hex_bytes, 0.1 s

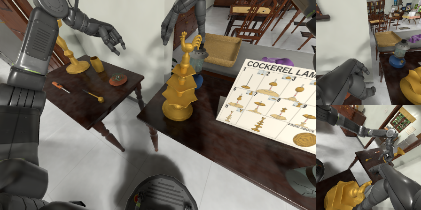R 77 138 374, 0 100 0, -100 0 7, 96, tips 12 -13 122, 21 106 124, 4 106 125, -13 107 121, -28 104 102. L -177 205 490, 48 87 -14, -27 0 -96, 24, tips 15 -19 125, 15 -74 126, 6 -43 74, -10 -41 66, -21 -39 59. Base. Camera 499, -3 78 62, 100 4 0

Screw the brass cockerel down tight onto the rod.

8658598048008008000008138027FB8008008008008008008008008008008008007FD8067FC800800800BEA800800800800800800800800800800800800800800800800800800
